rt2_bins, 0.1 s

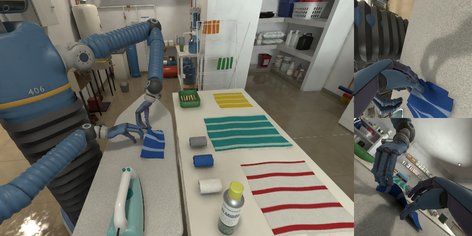R 394 264 935, 39 55 -74, 51 54 67, 42, tips 15 13 144, 23 70 142, 6 70 142, -10 71 137. L 357 370 929, 47 -22 -86, 70 68 21, 2, tips 20 -33 144, 23 -51 142, 6 -49 141, -10 -47 135. Camera 1014 -113 1514, -55 62 -55, 76 65 -3

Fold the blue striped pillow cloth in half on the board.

0 128 128 128 128 128 128 162 128 128 128 128 128 128 128 128 128 128 128 128 128 128 128 128 128 128 255 128 128 128 128 128 128 128 128 128 128 128 128
